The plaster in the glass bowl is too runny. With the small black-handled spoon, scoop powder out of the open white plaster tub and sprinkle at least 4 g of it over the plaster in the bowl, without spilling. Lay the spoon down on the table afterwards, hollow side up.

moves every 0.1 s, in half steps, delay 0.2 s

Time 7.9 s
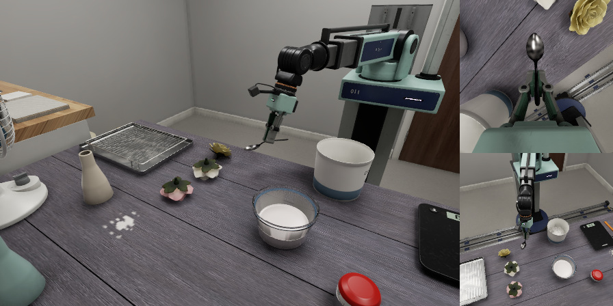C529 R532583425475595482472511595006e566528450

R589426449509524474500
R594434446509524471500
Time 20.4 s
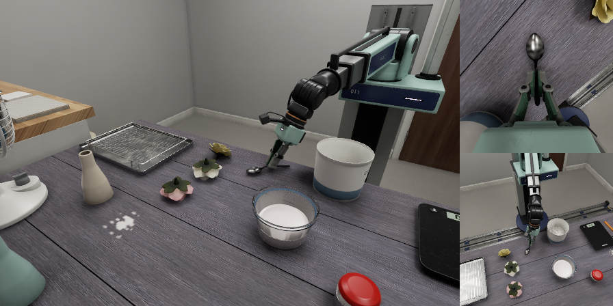C529 R531607421459591488473500596006e572552445

hold
R500500500500500500526
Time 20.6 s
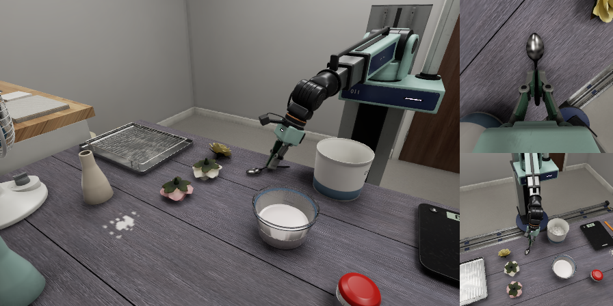C529 R531607421459591488473500596006e572552445

hold
hold
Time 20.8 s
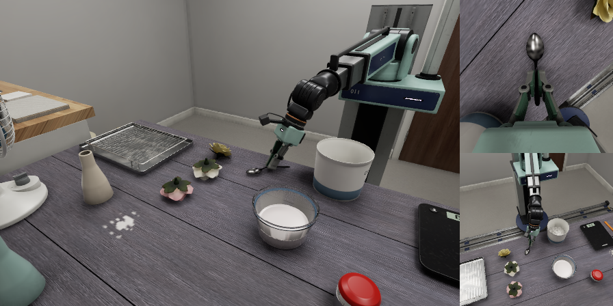C529 R531607421459591488473500596006e572552445

hold
hold
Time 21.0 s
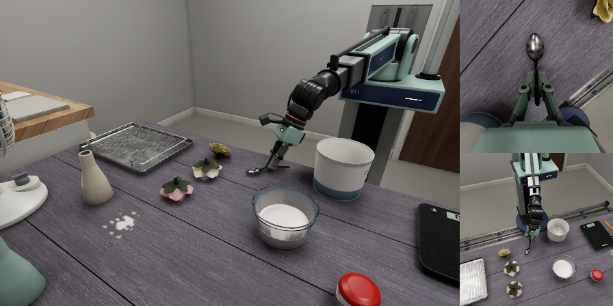C529 R531607421459591488473500596020e572552445

hold
R500492500
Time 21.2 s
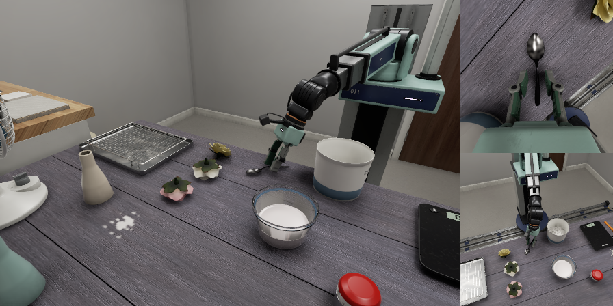C529 R531607421459591488473500596032e572552445

R500476500
R500456500500500500516
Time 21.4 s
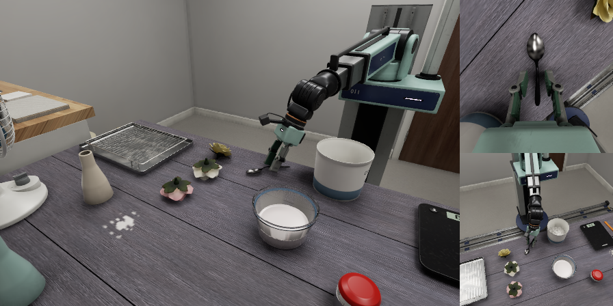C529 R531607421459591488473500596032e572552445

R500438500
R504424501500500500532
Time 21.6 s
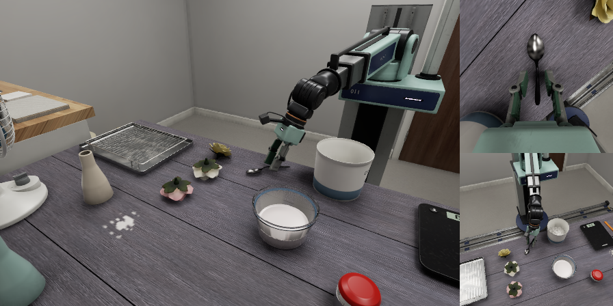C529 R531606421459591488473500596032e572551445

R510412503
R515408504500500500523
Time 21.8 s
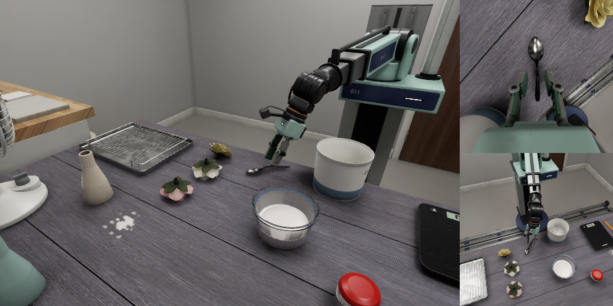C529 R531599421459591488473500596046e572543445

R519414505
R520428504502500501521
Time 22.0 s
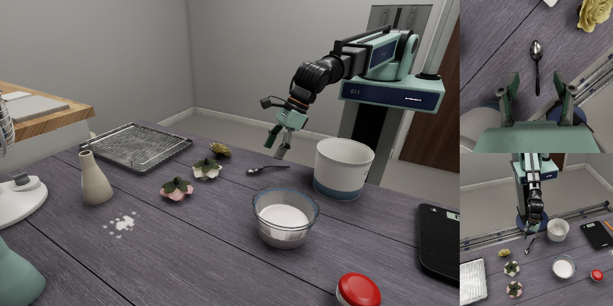C529 R532591422460591488473500596067e574537446

R517446504
R513464503
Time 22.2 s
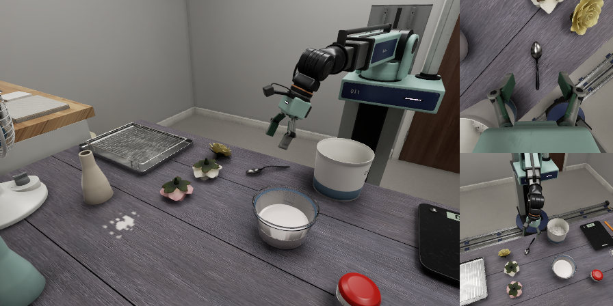C529 R534583422460591488473500596083e575531446

hold
hold
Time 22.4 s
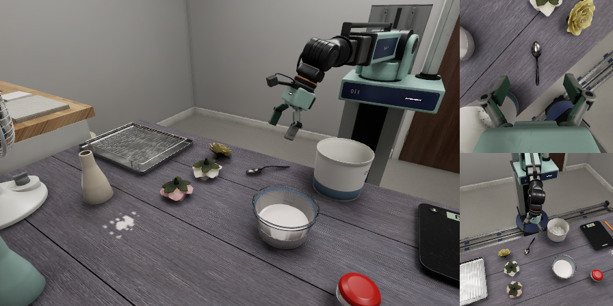C529 R536579422459591489473500596096e577528447

hold
hold
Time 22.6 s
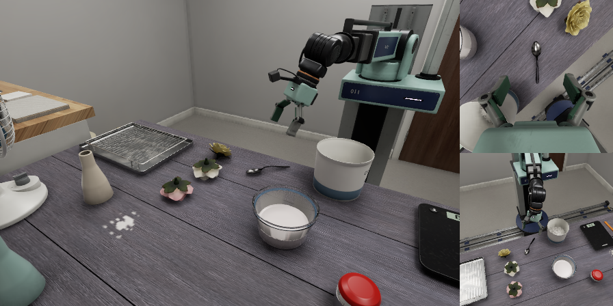C529 R536577423459591489473500596096e577527447

hold
hold
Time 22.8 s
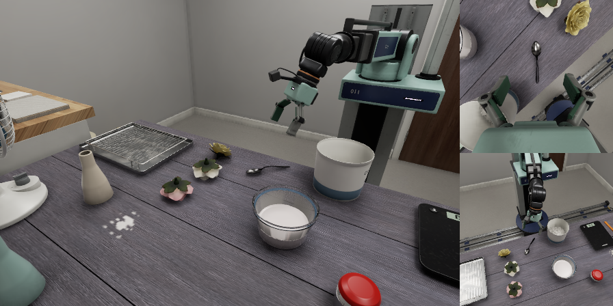C529 R536577423459591489473500596096e577527447

hold
hold
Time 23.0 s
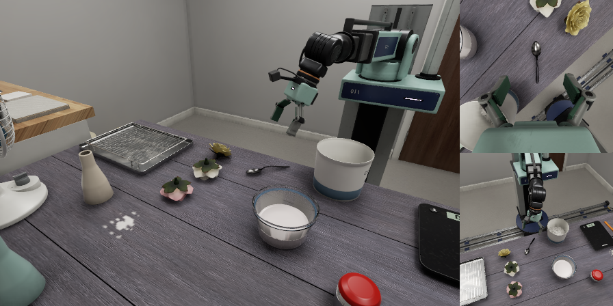C529 R536577423459591489473500596096e577527447

hold
hold
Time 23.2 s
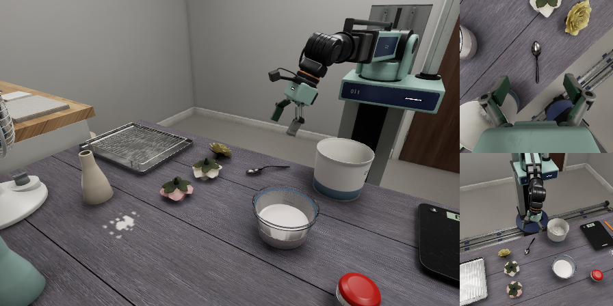C529 R536577423459591489473500596096e577527447

hold
hold
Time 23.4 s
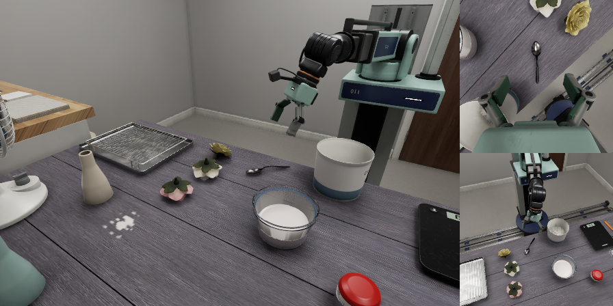C529 R536577423459591489473500596096e577527447

hold
hold
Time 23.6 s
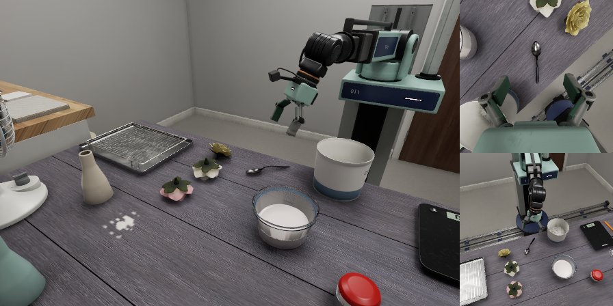C529 R536577423459591489473500596096e577527447

hold
hold
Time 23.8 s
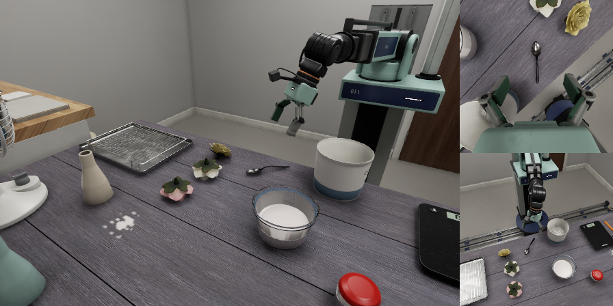C529 R536577423459591489473500596096e577527447

hold
hold
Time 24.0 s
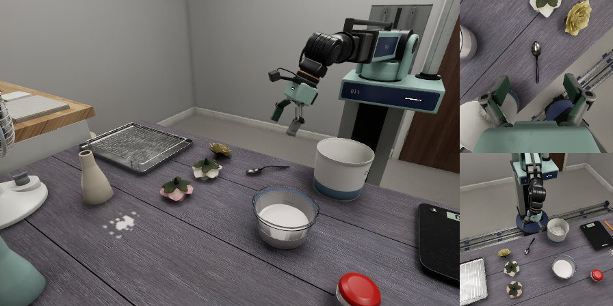C529 R536577423459591489473500596096e577527447

done
